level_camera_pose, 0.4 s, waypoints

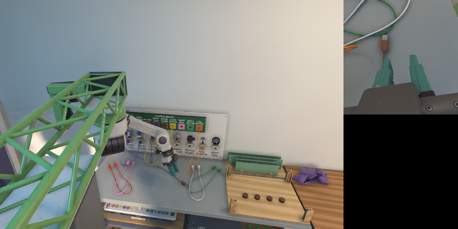R 18 823 984, 31 93 -17, -47 0 -88, 30. Base. Camera 930, 0 42 91, 100 0 0
R505706496531593483453500412030 B500500500

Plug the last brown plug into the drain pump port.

R516715502527594479439500421030
